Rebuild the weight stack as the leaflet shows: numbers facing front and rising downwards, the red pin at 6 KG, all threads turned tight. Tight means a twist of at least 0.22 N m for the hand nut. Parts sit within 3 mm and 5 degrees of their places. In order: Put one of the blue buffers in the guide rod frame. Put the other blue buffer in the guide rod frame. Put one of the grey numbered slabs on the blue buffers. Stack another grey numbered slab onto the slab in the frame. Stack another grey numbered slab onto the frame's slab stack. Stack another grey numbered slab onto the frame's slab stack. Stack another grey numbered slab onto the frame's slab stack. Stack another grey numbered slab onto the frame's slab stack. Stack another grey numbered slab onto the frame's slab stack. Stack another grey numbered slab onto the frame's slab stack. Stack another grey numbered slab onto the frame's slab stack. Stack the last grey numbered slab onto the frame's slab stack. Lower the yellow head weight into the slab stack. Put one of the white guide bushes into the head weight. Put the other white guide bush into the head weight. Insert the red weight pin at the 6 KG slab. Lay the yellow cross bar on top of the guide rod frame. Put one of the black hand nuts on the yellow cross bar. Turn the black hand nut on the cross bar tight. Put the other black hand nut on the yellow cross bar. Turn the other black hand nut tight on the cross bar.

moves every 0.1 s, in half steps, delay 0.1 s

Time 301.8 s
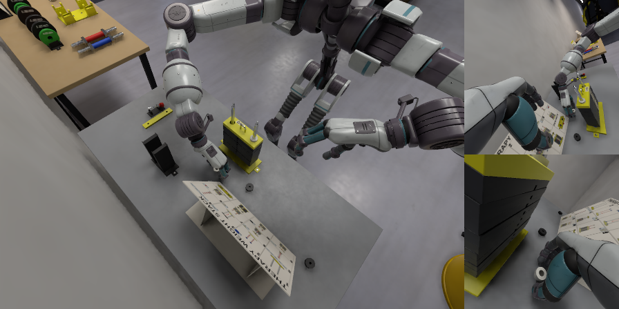C560 R490712355500600501571501430050t521523653i533593655m509593655e450623476 L560622325469595504595531489066t522485653i530399654m505398655e711599332

Ri500494500m500495500
Rt500505500i500494500m500495500
Rt500504500i500494500m500495500
Rt500504500i500494500m500495500
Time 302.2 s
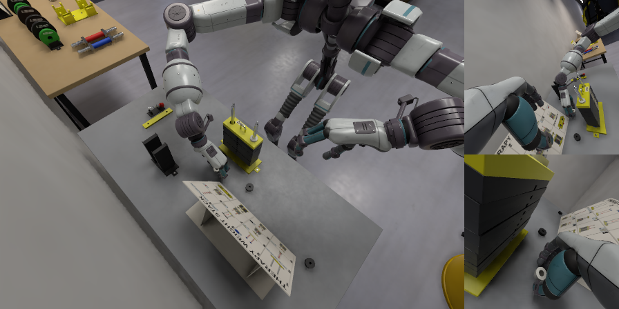C560 R490712355500600501571501430037t521530653i533586655m509587655e450623476 L560622325469595504595531489066t522485653i530399654m505398655e711599332

Rt500504500i500494500m500495500
Rt500504500i500494500m500495500
Rt500504500i500494500m500495500
Rt500505500i500493500m500495500
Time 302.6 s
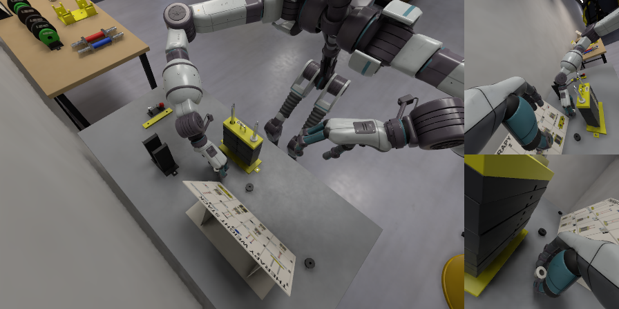C560 R490712355500600501571501430026t521534653i533578655m509581655e450623476 L560622325469595504595531489066t522485653i530399654m505398655e711599332

Rt500499500i500499499m500495500
Rm500495500
Rt501506499i500495499m500499500
Rt501512498i499493499m500499499
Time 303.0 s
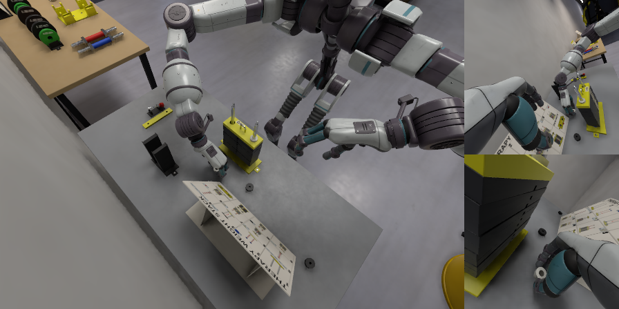C560 R490712355500600501571501430024t521532654i534577655m509576655e450623476 L560622325469595504595531489066t522485653i530399654m505398655e711599332

R500496500t501513497i499492498m500499498
R502476499i499493498m500497498
R500456500
R500448500e496470507
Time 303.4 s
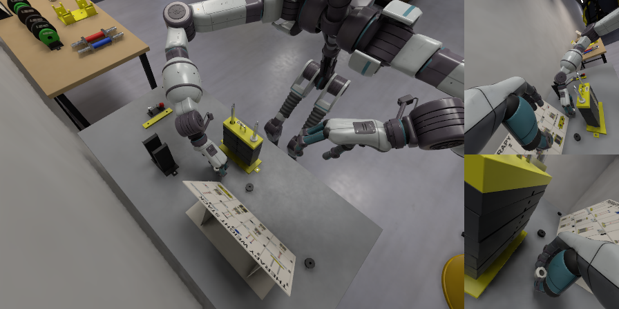C560 R490709354500600500571500430021t521535653i534576655m509577654e450622476 L560622325469595504595531489066t522485653i530399654m505398655e711599332

R502454501e497472503
R502472499i498492498
Rt502511498m500496499
hold
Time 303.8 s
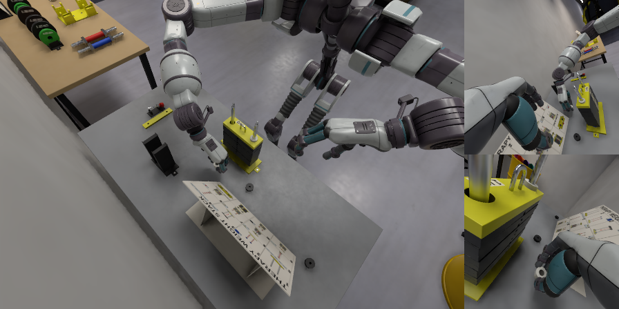C560 R491701355500600500571501430021t521535653i534576655m509577654e449617477 L560621325469595504595531489066t522485653i530399654m505398655e711599332

hold
R500472500500502500500t502512497m500496498
R501442502500506500500t503513497i499491497
R503412503500512500500m499495498e495448518
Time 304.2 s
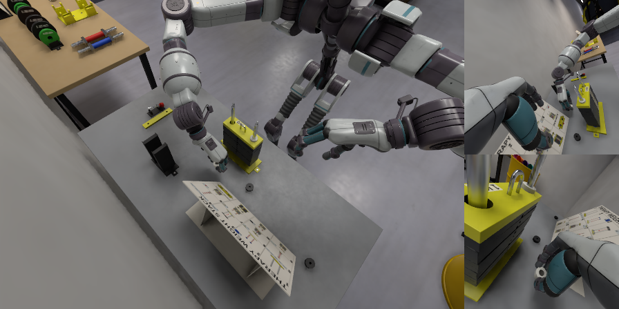C560 R490697355500600500571501429021t521535654i534575655m509577654e449616477 L560622325469595504595531489066t522485653i530399654m505398655e711599332

R507398509500518500500e495432526
R506384513500522500500t503514496i498491497e496422537
R510384520499526498500e499420540
R514384527499532498500
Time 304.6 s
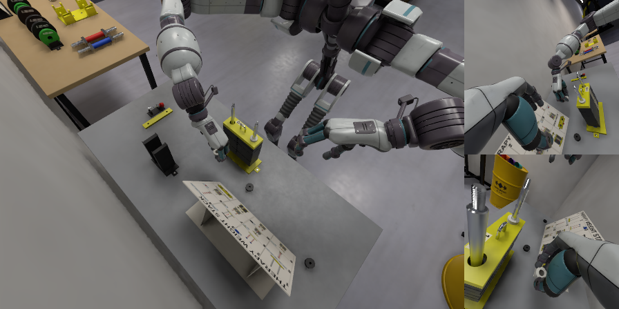C560 R492675357500600500560501420021t521535653i534575655m508577654e448603483 L560621325469595504595531489066t522485653i530399654m505398655e711599332

R518386534500538500500
R523390545500544500500e509416562
R528396556500548500500e515414567
R535404565500554500500e519418567
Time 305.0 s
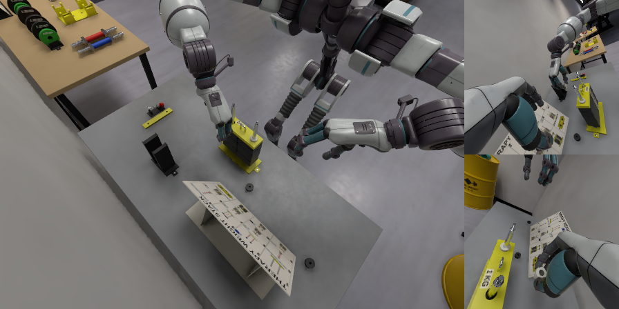C560 R496651365500600500533500406021t521535653i534575655m508577654e449585495 L560622325469595504595531489066t522485653i530399654m505398655e711599332

R537416573501556498500e521428567
R536434571501546498500e519446559
R533454566500534500500e516464550
R524480547502518499500
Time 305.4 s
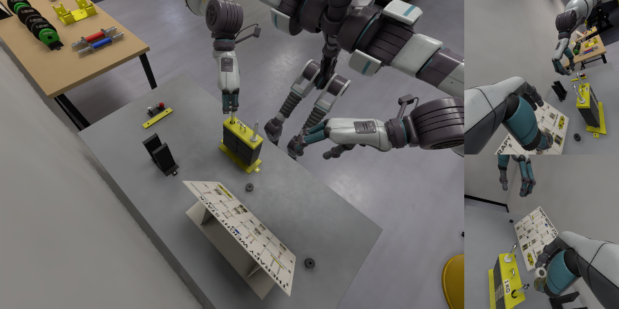C560 R503634380500600500498500400020t521535653i534575655m508577654e453570509 L561621325469595504594531489066t522485653i530399654m505398655e711599332

R514498529
R508506512
R503504503
hold
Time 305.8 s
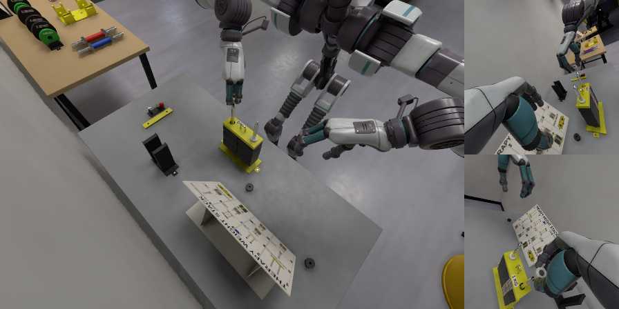C560 R506633386500600500493500400020t521535653i534575655m508577654e454569515 L560622325469595504595531489066t522485653i530399654m505398655e711599332

R500500500
hold
hold
hold
R499516498
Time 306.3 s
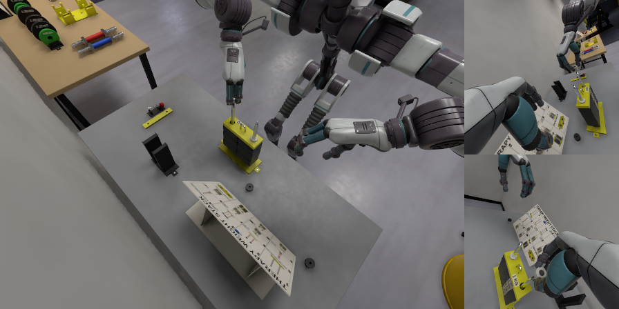C560 R506633386500600501493501400020t521535653i534575655m508577654e454569515 L560621325469595504595531489066t522485653i530399654m505398655e711599332

R499530496
R498532499i498490497m500496499
R498526499
R500522500e498504499
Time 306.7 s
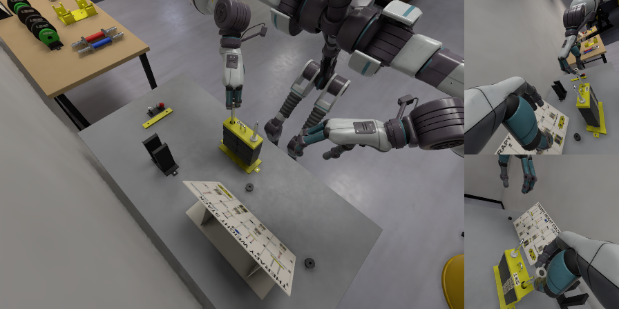C560 R506639386500600501493501400021t521535653i534575655m509577654e453571514 L560622325469595504595531489066t522485653i530399654m505398655e711599332

R502516501
R501508502
R500504500
hold
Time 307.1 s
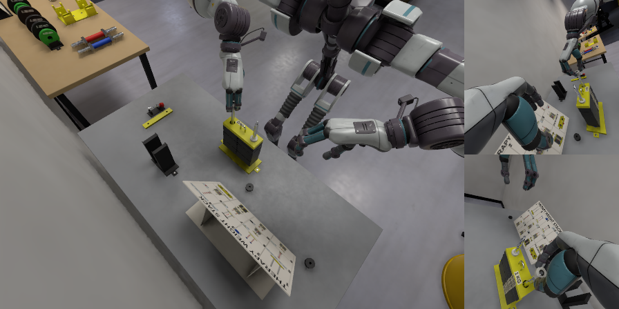C560 R506642386500600501493501400021t521535653i534575655m509577655e452572513 L560622325469595504595531489066t522485653i530399654m505398655e711599332

hold
hold
R500522500
R500544500
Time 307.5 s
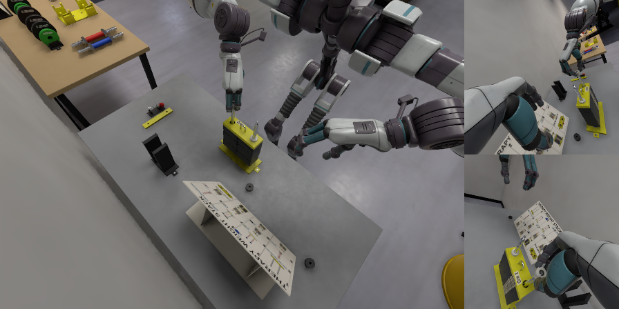C560 R506642386500600501493501400021t521535653i534575655m509577655e452572513 L560621325469595504595531489066t522485653i530399654m505398655e711599332

R500560500t503513497i498489496e491526490
R498562501e493522490
R500556500
R500548500
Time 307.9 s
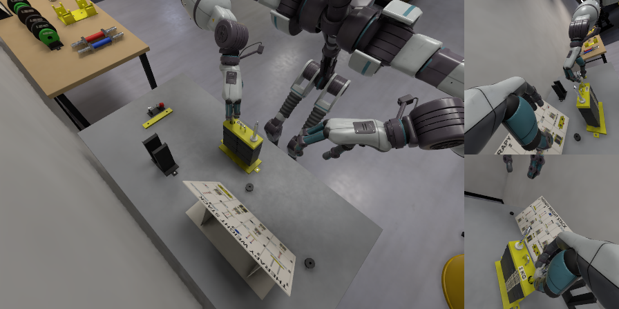C560 R506654386501600501493501400021t521535653i534575655m509577655e451577511 L560621325469595504595531489066t522485653i530399654m505398655e711599332

R500540500
R500530500
R501524502
R500518500
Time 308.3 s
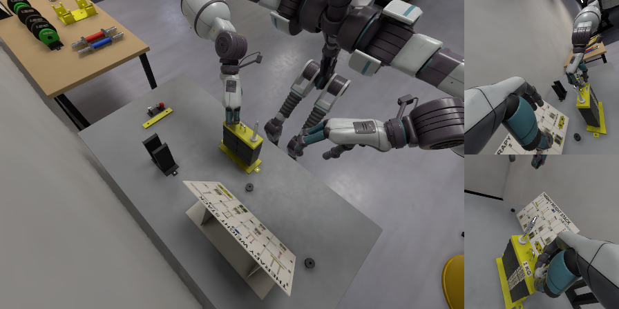C560 R506662386501600501493501400020t521535653i534575655m509577655e449581509 L560622325469595504595531489066t522485653i530399654m505398655e711599332

R500510500
hold
hold
R498504501e502494499
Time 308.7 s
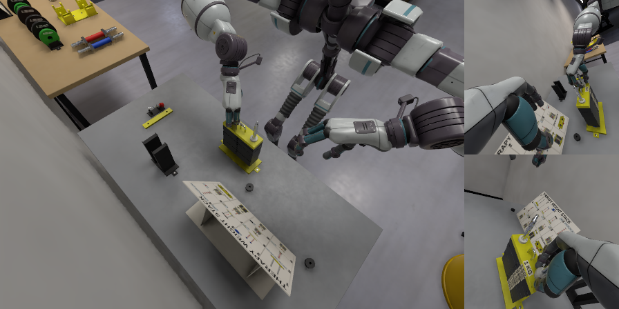C560 R506663386500600500493500400020t521535653i534574655m509576655e449583509 L560621325469595504595531489066t522485653i530399654m505398655e711599332

R499500502t503510498i498493498m500497499
Rt501503500i499498500m500499500
Rt500499500i500500499m500501500
R500502500i500500499
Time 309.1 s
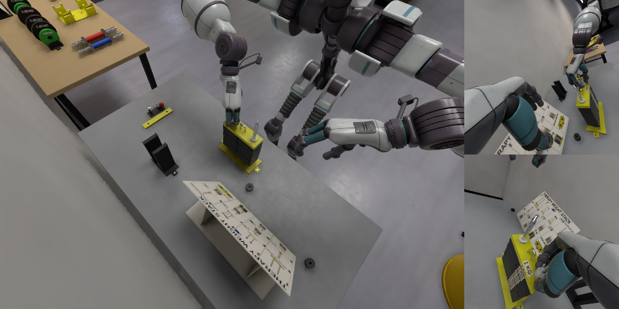C560 R506663386500600501493501400022t521534654i534575655m509577655e449582509 L560622325469595504595531489066t522485653i530399654m505398655e711599332

Rt500499500
Ri500501500m500501500
Rt500497500i500503501m500503500
hold
Ri500502500
Rt501501500i500504500m500502500
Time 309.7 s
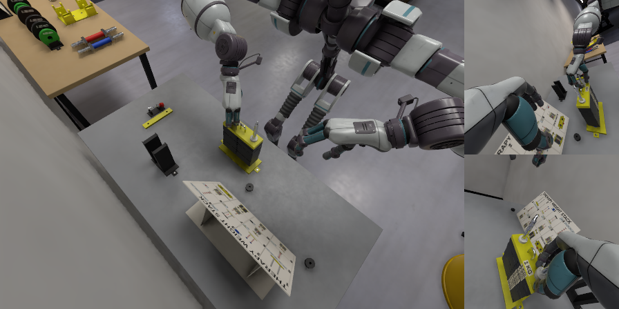C560 R506663386500600501493501400029t520530653i534578655m509580655e449582509 L560621325469595504595531489066t522485653i530399654m505398655e711599332

R500496500t501503500
R500484500t501504500
R500474500
R500480500
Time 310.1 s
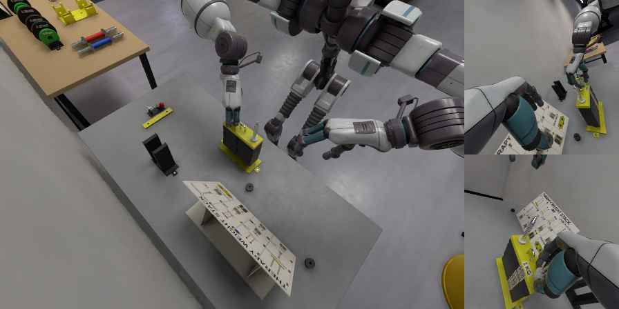C560 R506661386500600501493501400029t521533653i534582655m509582655e449581510 L560622325469595504595531489066t522485653i530399654m505398655e711599332

hold
hold
Rt500502500i499496500m500498500
Ri499497500m500499500
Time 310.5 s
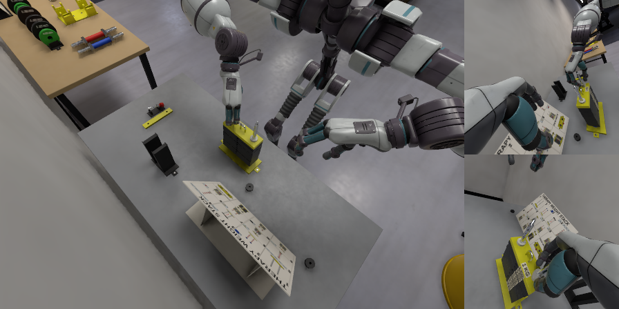C560 R506659386500600501493501400028t521534653i534582655m509582655e450580510 L560622325469595504595531489066t522485653i530399654m505398655e711599332

Rt500505499i499496499m500497499
Rt500501500m500498500
R500502500t500502500m500499500
R500510500t500505499i500497499m500498499
R500518500t500501500i501500500m500499500
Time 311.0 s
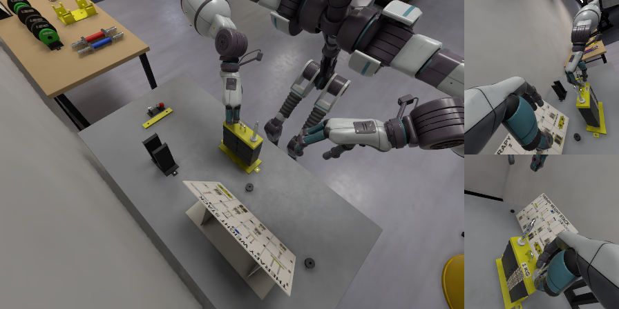C560 R506660386500600501493501400020t521538653i533577654m509579655e450580510 L560621325469595504595531489066t522485653i530399654m505398655e711599332

R500522500t500502499m500498499
R500524500t501505499i500499500m500498500
R498522499
Rt500508498
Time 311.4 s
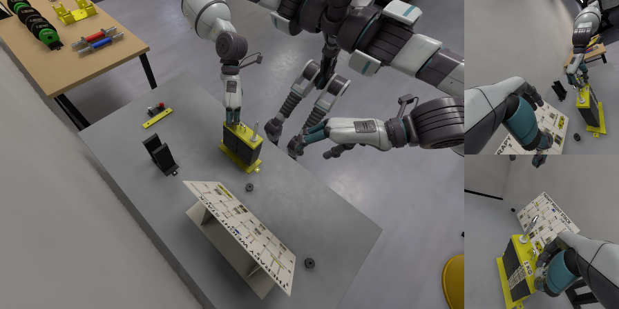C560 R506663386500600501493501400021t522537653i534577654m509579654e449582509 L561621325469595504595531489066t522485653i530399654m505398655e711599332

Rt500509498m500497499
Rt499510498
R498504499t499511497i499497499m500496498
R498494499e502490501
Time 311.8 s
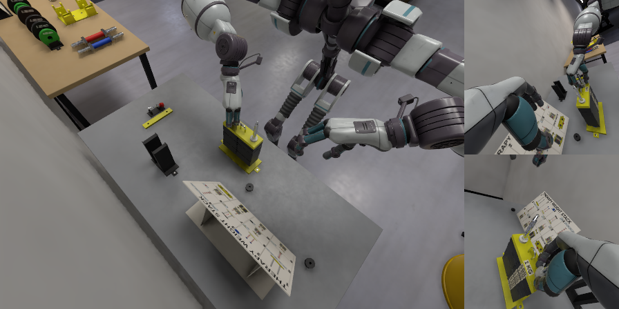C560 R506663386500600501493501400021t522537653i534577654m509579654e449583509 L561621325469595504595531489066t522485653i530399654m505398655e711599332

R498484499t500509498m500496499e503486503
R499484498t500503500i500499500m500499500e502490501
Rt500499500i501500500m500501500e502494499
Ri500501500
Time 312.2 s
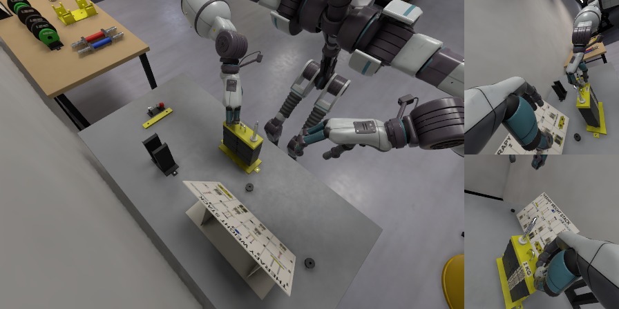C560 R506661386500600501493501400022t522536654i534577654m509579655e449581510 L560621325469595504595531489066t522485653i530399654m505398655e711599332

Rt500499500i500501500m500501500
Ri500502500m500501500
Rt500498500i500504500m500503500
Rt500494499i500508500m500507500
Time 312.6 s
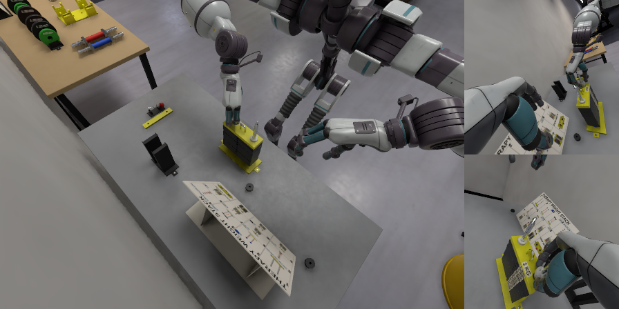C560 R506661386500600501493501400025t522534654i534579654m509581654e450580510 L560621325469595504595531489066t522485653i530399654m505398655e711599332

Rt500490499i500510500m500509500
Rt500493500i500508500
hold
hold
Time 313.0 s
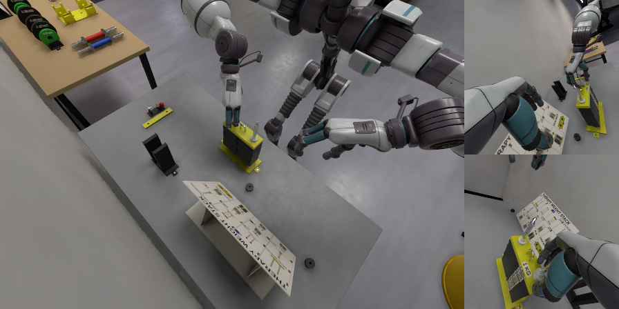C560 R506661386500600501493501400044t522526653i534589654m509590654e450580510 L560621325469595504595531489066t522485653i530399654m505398655e711599332

R500496500
R500472500
R500440500
R500412500e513458517
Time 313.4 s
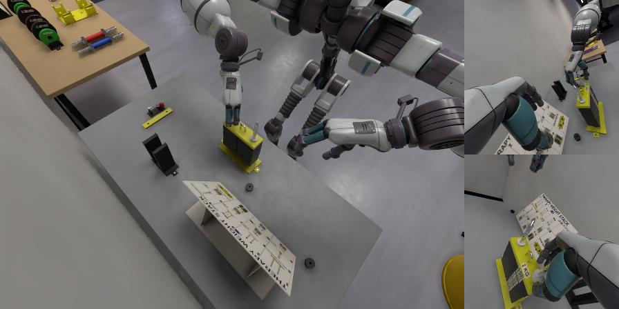C560 R506657386501600501493501400044t522525653i534590654m509590654e450579510 L560622325469595504595531489066t522485653i530399654m505398655e711599332

R500400500e517450516
R500414500e514460513
R502440499500500500500e509474510
R500472500
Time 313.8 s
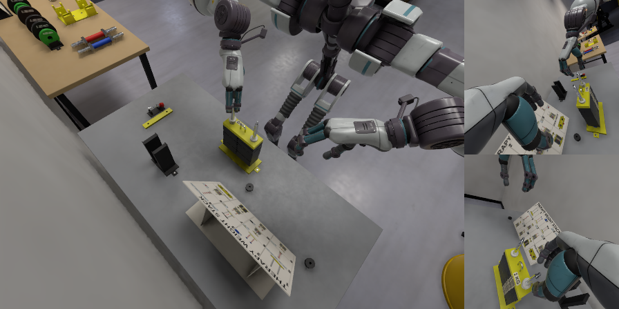C560 R506638386500600500493500400045t522525653i534590654m509590654e453571514 L561621325469595504594531489066t522485653i530399654m505398655e711599332

hold
hold
hold
R500524500t500503500i500499500m500498500
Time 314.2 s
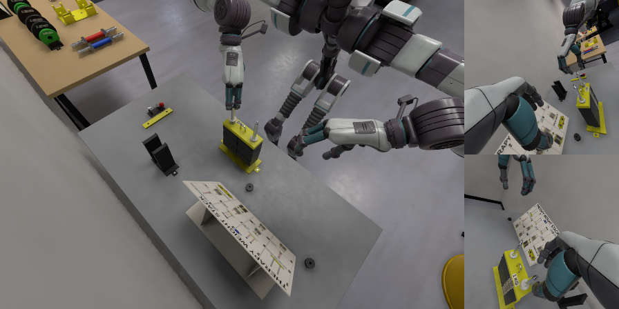C560 R506636386500600501493501400045t522525653i534590654m509590654e453569514 L560622325469595504595531489066t522485653i530399654m505398655e711599332

R500548500t500507500i500495500m500495500
R500570500t500510500i500492500m500492500e490526488
R500576500t499507500i500490500m500490500e490530486
R500566500t499504500i500496500m500495500e490530488
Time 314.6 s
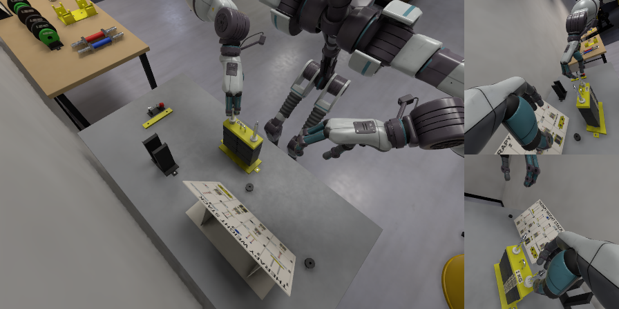C560 R506647386500600501493501400030t522533653i534584654m509584655e452573513 L560621325469595504595531489066t522485653i530399654m505398655e711599332

R499546502t500504500i500495500m500496500e494522493
R501524502t500501500i500499500m500499500
Rt501505499i499497500m500497499
R500506500t500501500i499500500m500499500
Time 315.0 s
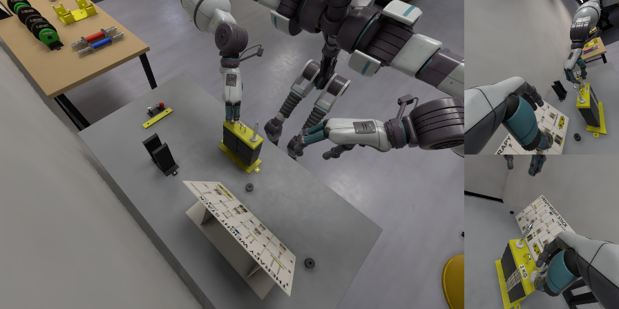C560 R506655386500600501493501400022t521537653i534579654m509579655e450578511 L560621325469595504595531489066t522485653i530399654m505398655e711599332

R500512500t500504499i500498500m500498500
R500518500t499500500i501500500m500500501
R500518500
R500516500m500501500
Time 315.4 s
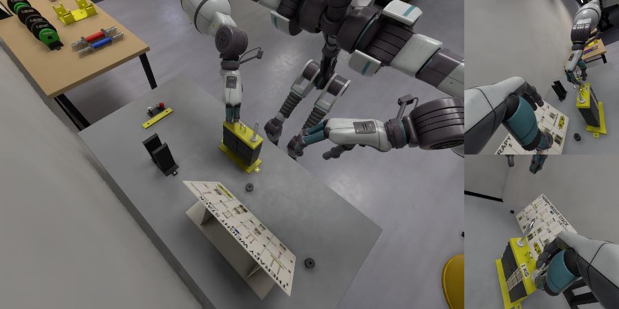C560 R506658386500600501493501400018t521539653i534578654m509577655e450579511 L560622325469595504595531489066t522485653i530399654m505398655e711599332

R500516500t500499500
R500516500
R500516500
R500520500
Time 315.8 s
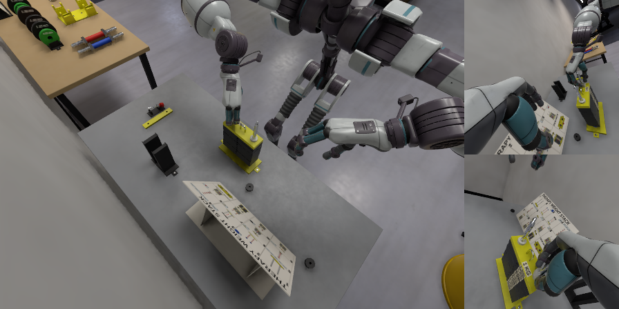C560 R506661386500600500493500400020t521537653i534578654m509578654e449581510 L560621325469595504595531489066t522485653i530399654m505398655e711599332

R500520500
R500514500t501504499i499499499m500498499
R500502500t501508498i499497499m500496498e501496498
R500484500t501513497i499495499m500494498e504484501
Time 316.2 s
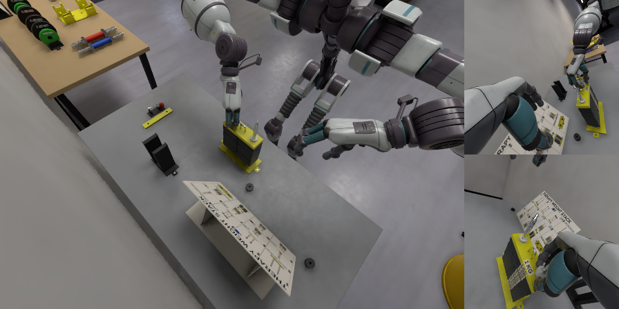C560 R506664386500600500493501400022t521536653i534578654m509579654e449583509 L560622325469595504595531489066t522485653i530399654m505398655e711599332

R500464500t501509498i499496499m500496499e506480507
R500446500t500503500i500499500m500499500e509472510
R499432498t500499500i500501500m500501500e510468512
R499416498t500498500i500501500e514458513
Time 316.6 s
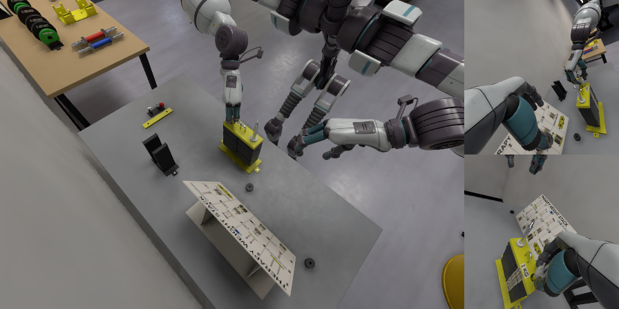C560 R506655386500600500493500400022t521536653i534578654m509579655e450578511 L560621325469595504595531489066t522485653i530399654m505398655e711599332

R499408498i500502500m500501500e514458515
R500422500t500499500m500502500e512466513
R502446499t500497500i500503500m500504500e510474506
R500474500t500494500i500507500m500507500e504490501
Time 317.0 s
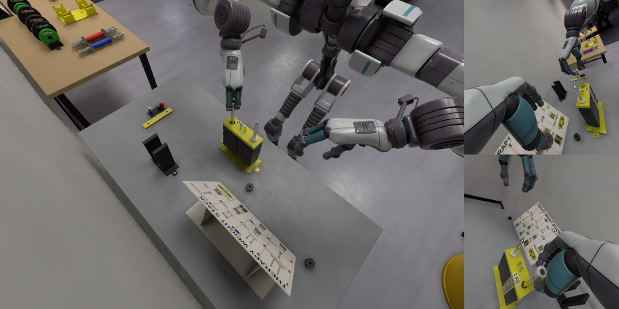C560 R506638386500600500493500400026t521534653i534580654m509581655e453570514 L560621325469595504595531489066t522485653i530399654m505398655e711599332

Rt500492500i500509500m500509500e502496499
R498500499
Ri500504500
hold
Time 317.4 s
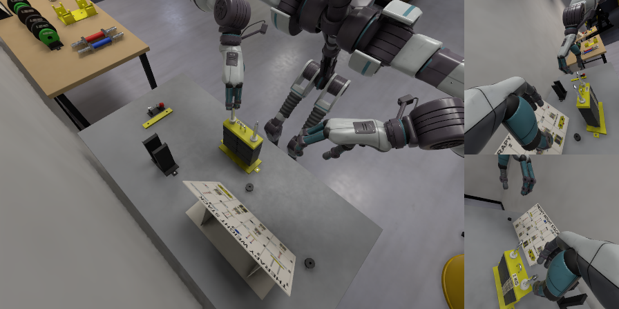C560 R506636386500600500493501400042t521527653i534589654m509590655e454569514 L560622325469595504595531489066t522485653i530399654m505398655e711599332

hold
R500524500t500506500i500497500m500496500
R500550500t500509500i500493500m500493500
R501570502t500511500i500490500m500490500
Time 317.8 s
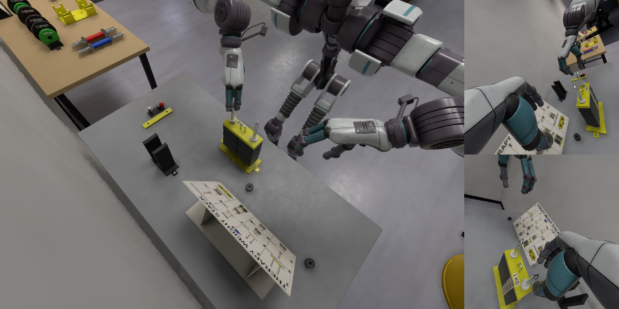C560 R506639386500600501493501400039t521529653i534588654m509588655e453569514 L561621325469595504595531489066t522485653i530399654m505398655e711599332

R501576502t500504500i500496500m500495500e490528488
R500566500t500503500i500495500m500495500
R500544500i500499500m500499500
R501522502t501505499i500497500m500497499
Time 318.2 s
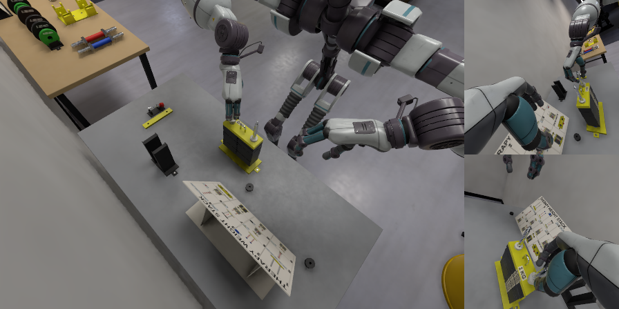C560 R506654386500600501493501400024t521536653i534580655m509580655e451576511 L560622325469595504595531489066t522485653i530399654m505398655e711599332

R500508500t500502500m500498500
R500508500t500502500m500498500
R500514500t500506498i499497499m500497499
R500516500t500499500i500499500m500499500
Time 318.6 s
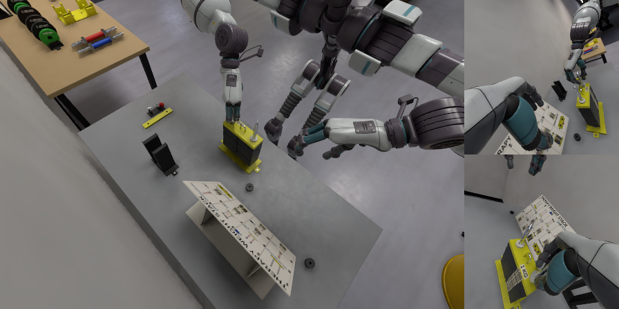C560 R506656386500600500493501400018t522539653i534578654m509578654e450578511 L560621325469595504595531489066t522485653i530399654m505398655e711599332

R500516500m500501500
R500516500
R500516500m500501500
R500516500
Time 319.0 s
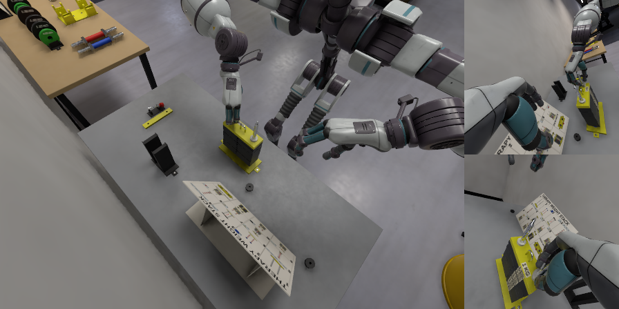C560 R506660386500600500493500400019t521539653i534577654m509578654e450580510 L560622325469595504595531489066t522485653i530399654m505398655e711599332

R500518500
R500522500
R498524501e499506496
Rm500499500
